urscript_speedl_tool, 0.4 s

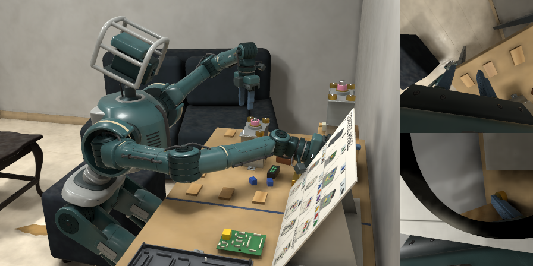R 410 572 1179, 94 25 -25, -24 97 8, 109. L 165 549 1689, 0 100 1, 47 1 -88, 49. Base. Camera 649, -1 37 93, 100 3 0

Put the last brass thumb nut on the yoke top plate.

speedl(in_tool([0.002, 0.008, -0.017, -0.22, 0.02, 0.00]), a=5) # right
rq_move(0) # right
speedl(in_tool([0.000, 0.000, 0.000, 0.00, 0.00, 0.00]), a=5) # left
rq_move(141) # left
set_base([0.000, 0.000, 0.000])
